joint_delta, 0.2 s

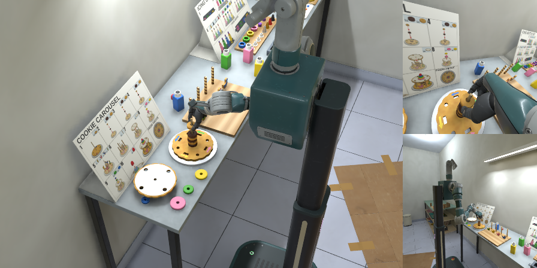R joints -10 25 -25 125 -17 -80 89, 419 -153 138, 27 23 -93, 67 -75 1, 18, tips 15 23 124, 15 69 125, 7 45 63, -10 43 56, -22 42 51. Torso joints 868. Base. Camera -202 1114 1530, 29 -63 -72, -92 -40 -2

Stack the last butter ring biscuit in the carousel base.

R490494497463484541515485t501517496i502483496m500500500r500500500l500500500
